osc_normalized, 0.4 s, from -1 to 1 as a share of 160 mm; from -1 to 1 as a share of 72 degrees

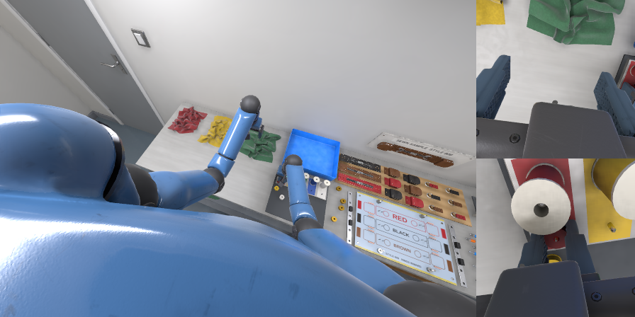R 499 -95 855, 0 -1 -100, 0 -100 1, 23. L 587 148 1086, 20 0 -98, 0 -100 0, 94. Base. Camera 90 23 1752, 44 17 -88, 36 -93 0

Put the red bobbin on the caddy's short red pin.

[0.000, 0.000, 0.000, 0.000, 0.000, 0.000, 0.25, 0.000, 0.000, 0.000, 0.000, 0.000, 0.000, -1.00, 0.000, 0.000, 0.000]
